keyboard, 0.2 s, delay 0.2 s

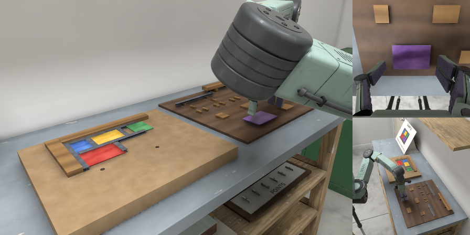R 237 261 676, -6 100 8, 78 0 63, 102. Base. Camera 313, -1 39 92, 100 3 0

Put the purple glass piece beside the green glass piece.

> f10
